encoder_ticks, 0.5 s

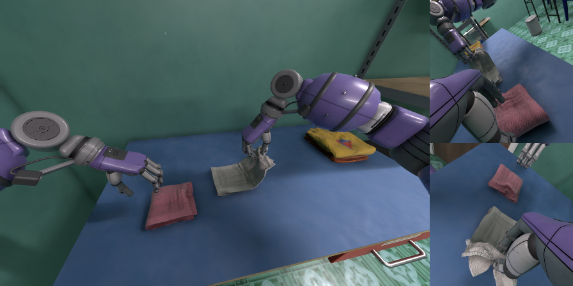R joints 115 60 -70 95 100 -88 -46, 508 -275 891, -4 -30 -95, 15 94 -30, 3, tips 15 39 123, 21 57 125, 4 57 125, -13 52 122. L joints 117 50 -81 100 119 -65 -53, 488 88 877, -1 -10 -99, 11 99 -10, 54, tips 15 -12 124, 22 -81 125, 4 -81 125, -13 -82 122. Torso joints 303. Base. Head -17 36. Camera 202 -26 1201, 78 -24 -58, -30 -95 0
3358,2733,1248,3131,3189,1042,1520,3,15,39,123,21,57,125,4,57,125,-13,52,122,3375,2612,1123,3189,3396,1310,1451,54,15,-12,124,22,-81,125,4,-81,125,-13,-82,122,303,0,0,2048,1852,2453

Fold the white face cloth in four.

3405,2604,1193,3150,3079,951,1661,0,17,50,119,20,50,122,4,54,124,-13,53,122,3375,2613,1123,3189,3397,1310,1450,54,15,-12,124,21,-81,125,4,-81,125,-13,-82,122,303,0,0,2048,1852,2453
